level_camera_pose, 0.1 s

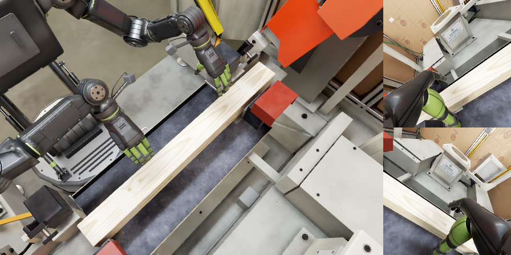R -150 795 308, 2 100 0, 71 -1 -71, 96, tips 15 -12 123, 21 106 124, 4 106 125, -13 106 122, -27 102 103. L 78 795 533, 1 100 0, -71 1 70, 96, tips 15 12 123, 21 -106 124, 4 -106 125, -12 -107 122, -28 -105 102. Camera 1526, 2 91 41, 100 -2 0
R463699327502600500571499429096t500500500i500500500m500500500r500500500l500500500 L520699383501600500429501570096t500500500i500500500m500500500r500500500l500500500

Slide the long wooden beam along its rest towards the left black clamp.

R460695329502600500570499429096l499502499 L517695386500600500429500570095
